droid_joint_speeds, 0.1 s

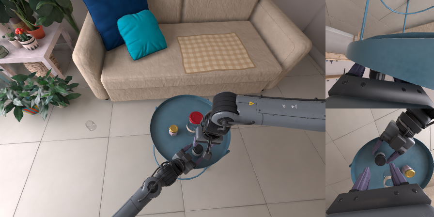R joints 96 41 -114 112 -70 -4 172, 426 -204 653, 0 0 -100, 21 98 0, 55. L joints 8 5 -53 84 -8 -18 9, 423 -192 536, 50 -76 -42, 84 55 0, 69. Torso joints 182. Base. Head -6 58. Camera 228 -7 1300, 52 -5 -85, -10 -100 0

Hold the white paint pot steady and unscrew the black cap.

[0.00, 0.00, 0.00, 0.00, 0.00, 0.00, 0.00, 0.41, 0.07, -0.10, 0.00, -0.16, 0.00, 0.04, -0.01, 0.27, 0.000, 0.000, 0.000, 0.00, 0.00, 0.00]
